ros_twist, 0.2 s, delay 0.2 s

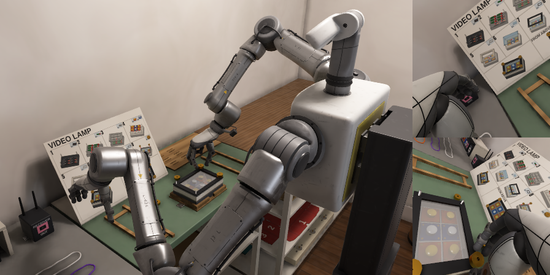R 557 -54 81, 1 1 -100, 62 79 1, 27, tips 15 29 134, 26 72 136, 7 73 136, -11 43 71. L 541 440 162, 0 -1 -100, -100 0 0, 104, tips 7 24 126, 25 -126 126, 7 -126 127, -11 -127 123. Base. Camera -246 914 830, 56 -70 -45, -78 -63 1

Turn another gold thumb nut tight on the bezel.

right_twist: {linear: {x: 0.004, y: 0.003, z: -0.003}, angular: {x: 0.00, y: 0.00, z: 0.00}}
right_gripper: {position: 0.025}
right_thumb: {thumb_x: 0.002, thumb_y: 0.005, thumb_z: 0.005}
right_index: {index_x: -0.005, index_y: -0.016, index_z: 0.000}
right_middle: {middle_x: -0.001, middle_y: -0.018, middle_z: 0.000}
right_ring: {ring_x: 0.000, ring_y: 0.000, ring_z: 0.000}
left_twist: {linear: {x: 0.000, y: 0.000, z: 0.000}, angular: {x: 0.00, y: 0.00, z: 0.00}}
left_gripper: {position: 0.104}
left_thumb: {thumb_x: 0.000, thumb_y: 0.000, thumb_z: 0.000}
left_index: {index_x: 0.000, index_y: 0.000, index_z: 0.000}
left_middle: {middle_x: 0.000, middle_y: 0.000, middle_z: 0.000}
left_ring: {ring_x: 0.000, ring_y: 0.000, ring_z: 0.000}
cmd_vel: {linear: {x: 0.000, y: 0.000}, angular: {z: 0.00}}
